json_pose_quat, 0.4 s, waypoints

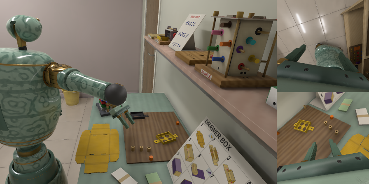R 225 -534 905, -12 -70 -71, -98 18 0, 41. L 371 179 725, 0 0 -100, 0 -100 0, 110. Base. Camera -586 -897 1482, 85 34 -40, 38 -92 4
{"right": {"position": [0.225, -0.534, 0.905], "rotation": [0.292, 0.592, -0.710, 0.246], "gripper": 0.041}, "left": {"position": [0.371, 0.179, 0.725], "rotation": [0.000, 1.000, 0.000, 0.000], "gripper": 0.110}, "base": [0.000, 0.000, 0.000]}

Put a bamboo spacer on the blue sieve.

{"right": {"position": [0.146, -0.592, 0.869], "rotation": [0.321, 0.499, -0.777, 0.209]}}
